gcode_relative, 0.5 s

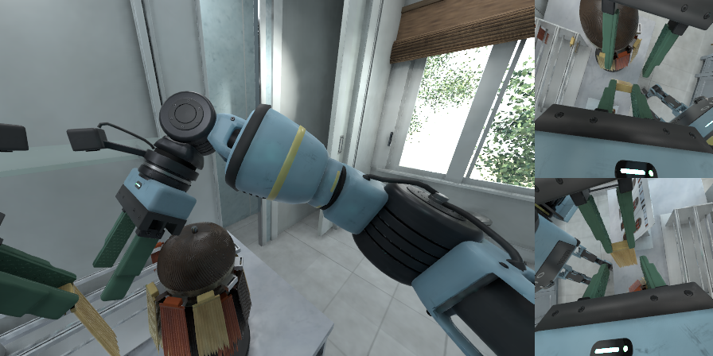R 392 169 412, -43 45 -78, 72 69 0, 55. L 363 201 418, 32 -34 -88, -72 -69 0, 27. Base. Camera 214 -7 592, 94 -7 -34, -7 -100 0

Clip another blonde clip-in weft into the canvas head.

T1 G91 G1 X-12.7 Y13.2 Z-22.1
T2 G91 G1 X0.0 Y0.0 Z0.0 A0.0 B0.0 C0.0 S14.8
